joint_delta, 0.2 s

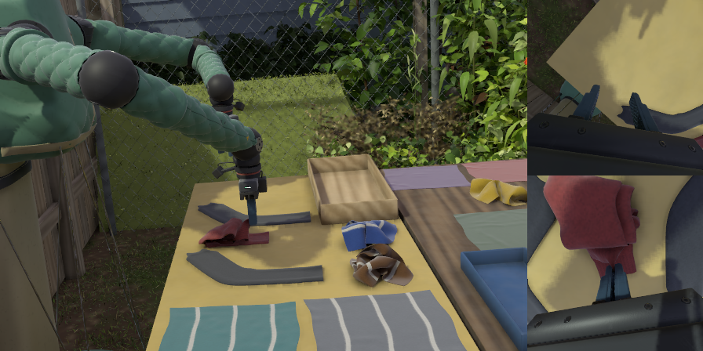R joints 88 53 -118 112 75 -62 -117, 666 -277 57, 1 0 -100, 0 100 0, 3. L joints 71 52 -92 128 70 -84 118, 560 169 142, 0 1 -100, 64 -77 -1, 50. Torso joints 788. Base. Camera 820 -2072 679, -6 96 -27, 100 4 -8

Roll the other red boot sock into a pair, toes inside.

R505498505494510495493497 B500500500
